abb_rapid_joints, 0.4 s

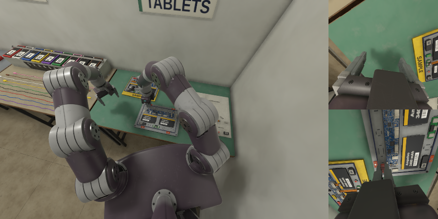R joints -24 39 19 82 0 40 135, 474 -4 52, -1 -1 -100, -94 35 0, 10. L joints 6 41 17 73 0 49 23, 546 243 87, 1 0 -100, 50 -87 1, 94. Torso joints 682. Base. Camera 10 -13 723, 51 -11 -85, -21 -98 0
T_ROB_R: MoveAbsJ [-24.2,39.0,19.4,81.7,-0.5,40.4,135.2], vmax, fine, tool0;
T_ROB_R: g_MoveTo 9.8;
T_ROB_L: MoveAbsJ [6.4,40.8,16.9,72.8,0.3,48.9,23.1], vmax, fine, tool0;
T_ROB_L: g_MoveTo 94.0;
Set_torso [681.6];
Set_base [0.0,0.0,0.0];

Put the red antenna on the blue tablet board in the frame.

T_ROB_R: MoveAbsJ [-25.2,41.9,19.3,79.2,-0.3,39.5,141.0], vmax, fine, tool0;
T_ROB_R: g_MoveTo 6.0;
T_ROB_L: MoveAbsJ [6.5,40.8,16.8,72.8,0.4,49.0,23.1], vmax, fine, tool0;
